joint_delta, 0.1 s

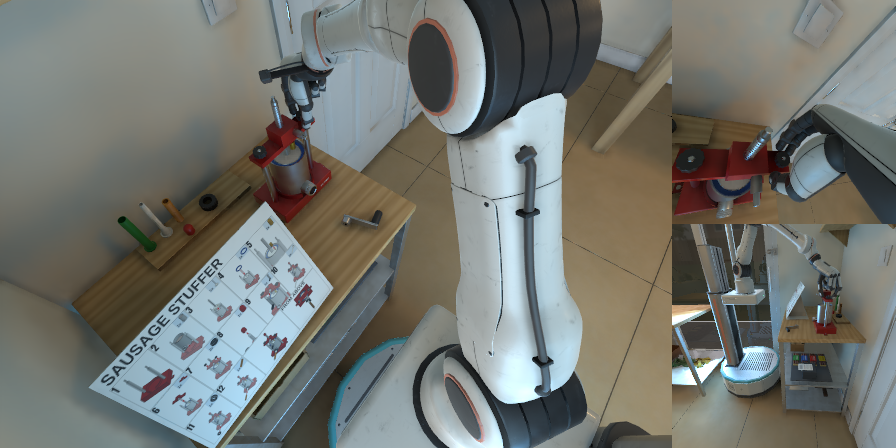R joints 29 27 96 3 24 -13, 684 -301 1007, 2 6 -100, 88 -47 -1, 41, tips 21 36 176, 33 97 179, 9 98 178, -14 57 94, -30 56 85. Torso joints 571. Base. Camera 162 152 1614, 36 -37 -86, -77 -63 -5

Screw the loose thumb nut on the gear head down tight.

R521500499652534260498t500500500i501499499m500499500l500500500 B500500500
